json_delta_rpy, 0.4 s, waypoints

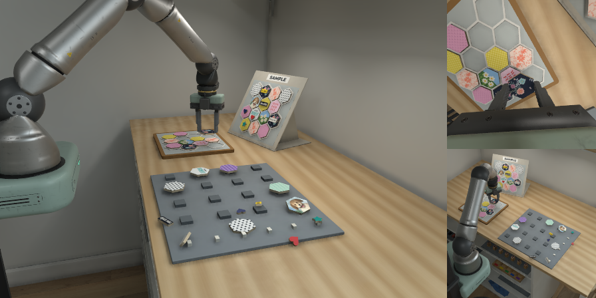R 560 246 894, 0 0 -100, 88 -47 0, 49. Camera 264 -940 1230, 27 91 -32, 96 -29 0

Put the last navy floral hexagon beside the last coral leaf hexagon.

{"arm": {"position": {"x": 24.9, "y": 90.7, "z": -20.0}, "rotation": {"roll": -0.1, "pitch": -0.1, "yaw": -1.8}, "grip": 0.38}}
